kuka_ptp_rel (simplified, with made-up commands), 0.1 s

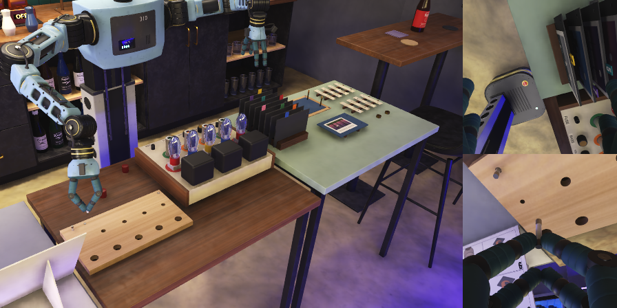R joints 89 66 -109 79 68 -52 -33, 580 -497 131, 40 -25 -88, 53 85 0, 2, tips 19 -10 131, 19 8 131, -19 7 131, -19 -5 131. L joints 101 90 -85 117 -83 104 6, 372 398 305, 0 0 -100, 93 -37 0, 112, tips 19 66 131, 19 -66 131, -19 -66 131, -19 66 131. Torso joints 734. Base. Camera 1516 -935 952, -57 62 -54, 71 71 7

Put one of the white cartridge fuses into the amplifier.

R: PTP_REL {A1 1.03, A2 1.08, A3 0.83, A4 5.57, A5 -1.39, A6 -2.69, A7 1.72}
R: GRIP(0.0)
